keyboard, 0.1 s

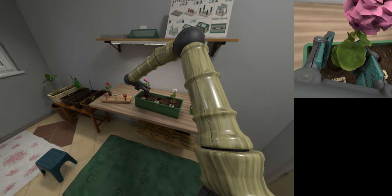R -5 412 853, 57 61 55, 69 0 -72, 46. Base. Head -28 31. Camera 578, 0 52 86, 100 0 0

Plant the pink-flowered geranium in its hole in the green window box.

> a1 f6 x3
